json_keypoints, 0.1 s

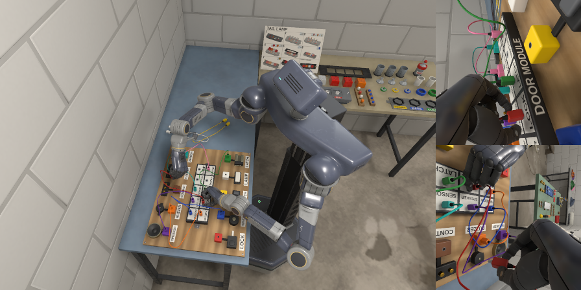R 506 -202 194, 58 -10 -81, -7 98 -18, 3, tips 15 33 124, 16 57 126, 7 45 63, -10 43 56, -22 42 51. L 417 -80 61, 70 -27 -67, 31 95 -5, 13, tips 15 -28 124, 15 -67 125, 6 -44 69, -10 -41 63, -22 -40 56. Base. Camera 649 486 1289, -30 -54 -79, -87 48 0
{"right": {"points": [436.5, -189.2, 291.0, 506.4, -212.7, 195.6, 504.7, -190.5, 191.6], "thumb": [15.4, 33.3, 124.0], "index": [15.9, 57.0, 125.5], "middle": [6.7, 44.9, 62.7], "ring": [-10.4, 43.2, 56.0], "little": [-21.9, 41.5, 51.0]}, "left": {"points": [333.1, -47.8, 140.8, 421.8, -64.1, 60.0, 411.7, -95.1, 61.8], "thumb": [15.3, -27.7, 124.0], "index": [14.9, -67.1, 125.2], "middle": [6.2, -43.6, 68.9], "ring": [-9.8, -40.5, 62.8], "little": [-21.8, -40.0, 56.5]}, "base": [0.0, 0.0, 0.000]}

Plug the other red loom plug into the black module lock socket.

{"right": {"points": [436.5, -189.3, 290.9, 506.3, -211.6, 195.3, 504.8, -191.9, 191.8], "thumb": [16.2, 46.3, 120.0], "index": [17.9, 43.0, 120.4], "middle": [6.7, 44.9, 62.6], "ring": [-10.8, 42.7, 55.6], "little": [-21.5, 41.5, 51.0]}, "left": {"points": [333.0, -47.7, 140.7, 421.8, -64.1, 59.9, 411.7, -95.1, 61.7], "thumb": [15.4, -27.4, 124.0], "index": [15.0, -66.4, 125.6], "middle": [6.2, -43.6, 70.8], "ring": [-9.8, -40.7, 65.7], "little": [-21.5, -39.8, 58.2]}, "base": [0.0, 0.1, 0.000]}
